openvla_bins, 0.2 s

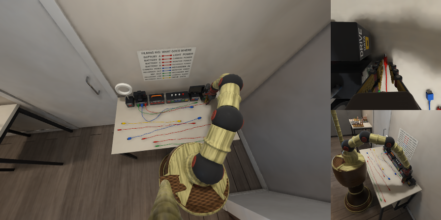R 454 -81 1214, 2 48 88, 17 86 -47, 19. Base. Head -6 61. Camera 1052, 0 -48 -88

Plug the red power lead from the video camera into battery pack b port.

128 130 131 128 128 128 37 128 128 128 128 128
